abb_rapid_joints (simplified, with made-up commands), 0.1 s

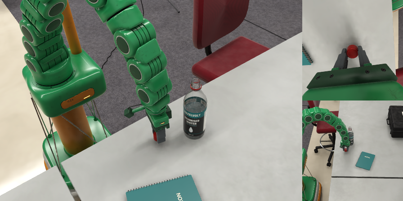R joints -15 11 -4 26 11 13 -64, 599 173 853, 2 0 -100, -97 24 -2, 34. Camera 1156 -167 1645, -62 36 -69, 56 83 -7
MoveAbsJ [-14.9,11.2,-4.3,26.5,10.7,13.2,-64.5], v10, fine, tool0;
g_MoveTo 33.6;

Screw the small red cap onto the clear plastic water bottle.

MoveAbsJ [-15.3,9.7,-3.5,26.1,8.4,14.7,-74.6], v300, fine, tool0;
g_MoveTo 0.2;
